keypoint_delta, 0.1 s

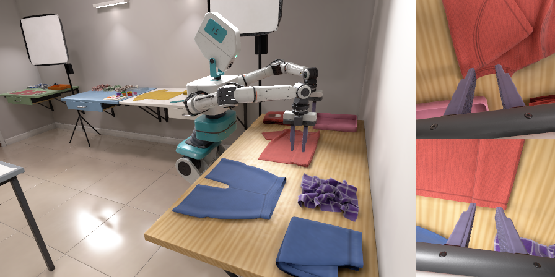R 361 506 1040, -1 100 0, 88 0 -47, 36. L 529 499 1381, 2 100 -1, -88 2 47, 36. Base. Camera 1369, -3 38 92, 100 8 0

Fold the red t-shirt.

R478496511499501501499501501 L467497509498499501498500501 B500500500
